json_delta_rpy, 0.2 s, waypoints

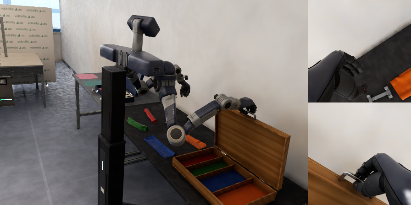R 482 -499 1295, 62 -9 -78, 77 -11 63, 4, tips 15 37 124, 21 56 126, 4 56 125, -12 56 122, -27 58 109. L 611 148 1164, -9 -1 -100, -99 8 9, 28, tips 15 -25 124, 21 -69 125, 4 -68 125, -12 -69 122, -28 -71 109. Base. Camera -761 -1205 1799, 58 73 -35, 80 -59 8

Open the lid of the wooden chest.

{"right": {"position": {"x": -29.0, "y": -7.2, "z": 0.0}, "rotation": {"roll": 0.0, "pitch": 0.6, "yaw": -2.0}, "grip": 0.03, "thumb": {"thumb_x": 0.2, "thumb_y": 0.9, "thumb_z": -0.2}, "index": {"index_x": 0.3, "index_y": 0.1, "index_z": -0.8}, "middle": {"middle_x": 0.0, "middle_y": -0.8, "middle_z": -0.7}, "ring": {"ring_x": 0.0, "ring_y": -0.1, "ring_z": 0.0}, "little": {"little_x": -0.7, "little_y": -0.1, "little_z": -0.1}}, "left": {"position": {"x": 0.0, "y": 0.3, "z": -0.1}, "rotation": {"roll": -0.1, "pitch": 0.0, "yaw": 0.0}, "thumb": {"thumb_x": 0.0, "thumb_y": -0.1, "thumb_z": 0.0}, "index": {"index_x": 0.0, "index_y": 0.2, "index_z": -0.1}, "middle": {"middle_x": -0.1, "middle_y": -0.2, "middle_z": 0.0}, "ring": {"ring_x": -0.5, "ring_y": 0.2, "ring_z": 0.3}, "little": {"little_x": 0.0, "little_y": -0.2, "little_z": 0.0}}, "base": {"forward": 8.8, "left": -10.8, "turn_left": 2.1}}
